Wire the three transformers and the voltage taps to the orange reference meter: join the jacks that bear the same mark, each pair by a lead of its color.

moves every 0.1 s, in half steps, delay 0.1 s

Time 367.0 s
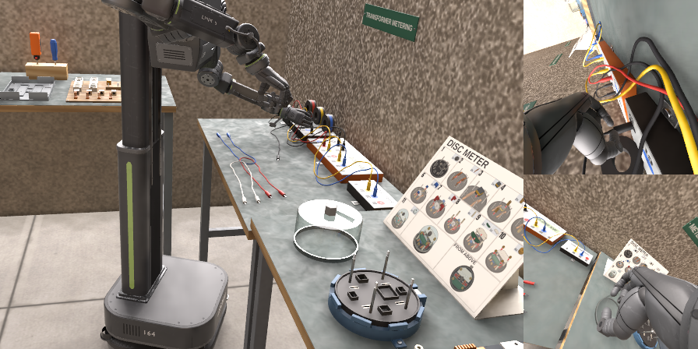C524 R518595571500600500600500502012t514522591i514557592m505537562r492534555l482533550e428526544 L568665758587542526466514593004t515474591i515452593m505462553r491464548l482465543e458617760

L450436464493488521500t500506500i499491499m500500505r500502503l500501503
L461456456487484529500t499503500m500501506r500501505
L469478453484480535500t499500500i500497500m500500506l501501504
L477496454483478536500t500499500m500500504r500500502
L477504459483478536500m500500503r500500502l500500502
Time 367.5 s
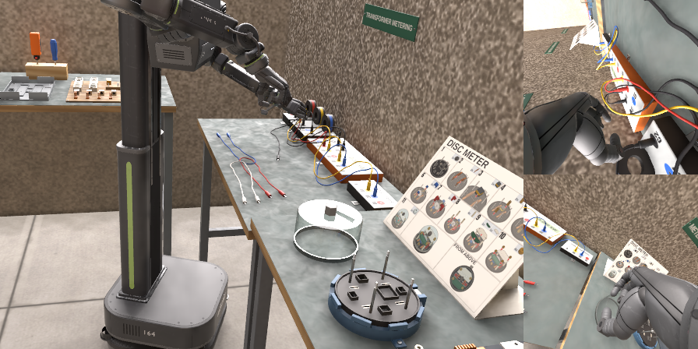C524 R518595571500600500600500502012t514522591i514557592m505537562r492534555l482533550e428527544 L559655750575558531454513588012t514478591i514443592m505463560r491466552l482467547e452600779

L478506461482478536500l500500501
L477508463479478537500r500500502l500500501
L477508463477478536500l500500501
L477508463478478534500
L478508461476478533500r500500501l501500501
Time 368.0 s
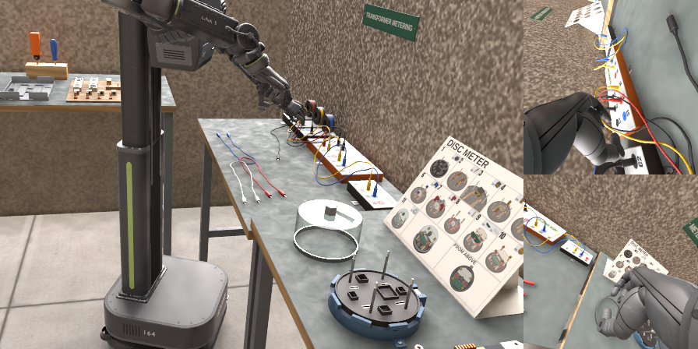C524 R518595571500600500600500502012t514522591i514557592m505537562r492534555l482533550e428526544 L553658741551580532436510576012t515478591i515444592m505463562r491466555l481467549e466588787

L479508460474478532500
L479508460473476530500
L480508462472476529500
L480508462470476528500
L480510462469476525500e512508492
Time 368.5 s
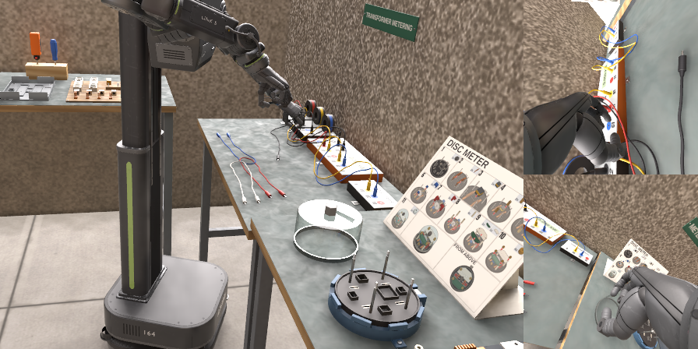C524 R518595571500600500600500502012t514522591i514557592m505537562r492534555l482533550e428526544 L548661732526594521422507562012t515478591i515444592m505463562r491466555l482467550e471588786

L479510464469476525500e508510493
L479510464468476523500e503512493
L479510464468476523500
L479512464467476520500
L478512466465476519500
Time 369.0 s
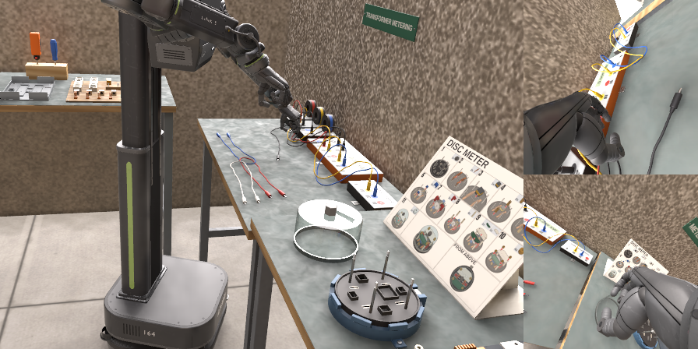C524 R518595571500600500600500502012t514522591i514557592m505537562r492534555l482533550e428526544 L543663724506600501411505545012t515478591i515444592m505463562r491466555l482467550e473591785

L478512466464476517500
L478512466464476517500
L476514465465476515500
L476514467463474514500
L476514467462474511500
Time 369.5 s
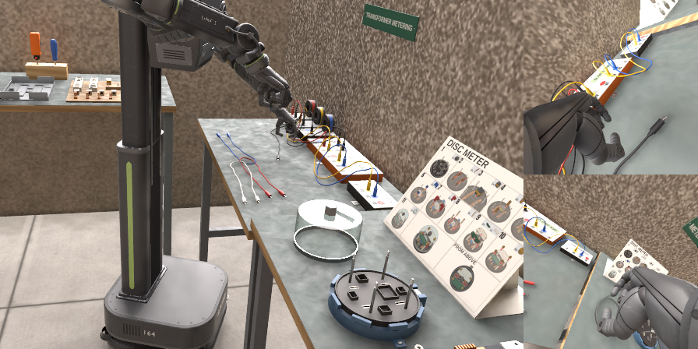C524 R518595571500600500600500502012t514522591i514557592m505537562r492534555l482533550e428526544 L539666715495597475404503527012t515478591i515444592m505463562r491466555l482467550e469595782

L476516467462474511500
L477520468465476508500
L481532474471480506500
L486540483479486503500
L491532491
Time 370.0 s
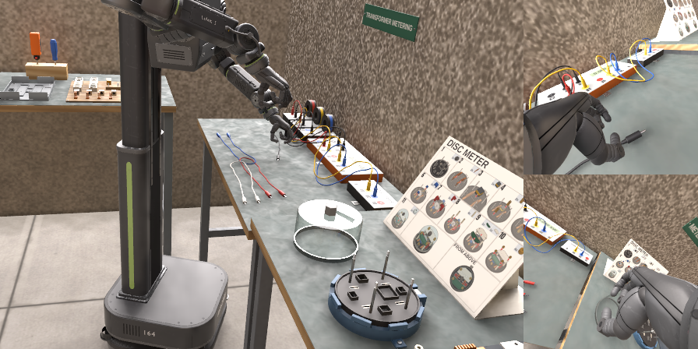C524 R518595571500600500600500502012t514522591i514557592m505537562r492534555l482533550e428527544 L534671708495587450400500510012t515478591i515444592m505463562r491466555l482467550e462602778

L495518496
hold
hold
hold
L496518485500498500500
L494538469500496500500
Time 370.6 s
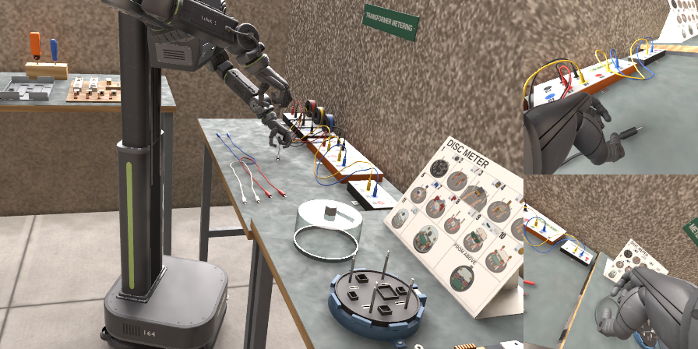C524 R518595571500600500600500502012t514522591i514557592m505537562r492534555l482533550e428527544 L534674707496585447400500508012t515478591i515444592m505463562r491466555l482467550e461605775

L494552464500496500500
L495552472
L497536483500498500500
hold
hold
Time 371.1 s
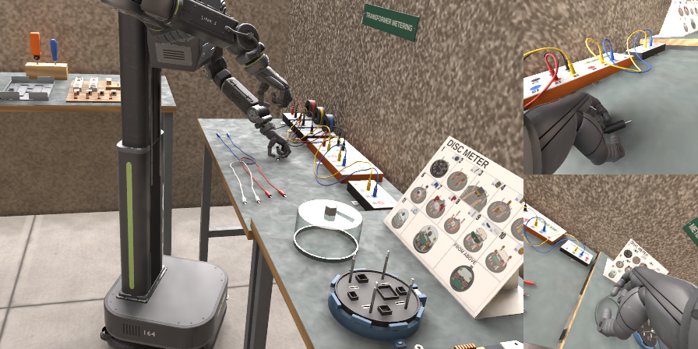C524 R518595570500600500600500502012t514522591i514557592m505537562r492534555l482533550e428526544 L533683701497585447400500506012t515478591i515444592m505463562r491466555l482467550e459612767

hold
Lt499500500
Lt500497500i500503500
Lt500495500i500505500
hold
Li500504500
